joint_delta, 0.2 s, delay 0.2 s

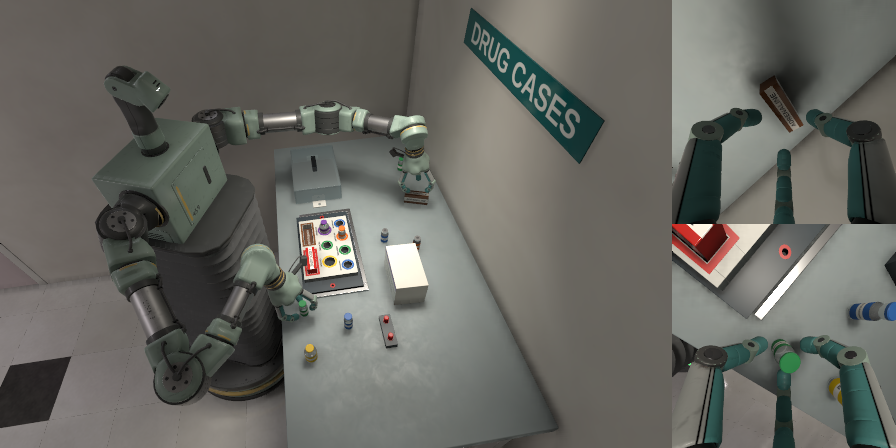R joints 66 45 -74 133 -157 112 -80, 430 -158 42, 31 11 -94, 57 -82 9, 43, tips 0 -30 147, 25 15 147, -25 14 147. L joints 85 31 -78 45 -140 103 74, 690 365 86, 17 9 -98, -5 100 9, 58, tips 0 37 147, 32 -18 147, -32 -18 147. Torso joints 354. Base. Camera 689 -615 947, -20 64 -74, 97 25 -4

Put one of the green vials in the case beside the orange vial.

R498500500498499497499488t500506500i495497500m506497500 L500500500500500500500501t500501500i501499500m500500500 B500500500
